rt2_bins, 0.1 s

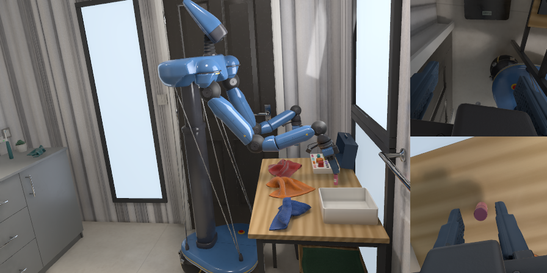R 686 -195 84, 34 0 -94, 0 -100 0, 40. L 458 449 36, 0 0 -100, 0 -100 0, 94. Base. Camera 625 -1838 712, -34 91 -25, 94 32 -11

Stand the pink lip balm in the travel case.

0 128 128 126 128 128 128 146 128 128 128 128 128 128 0 128 128 128
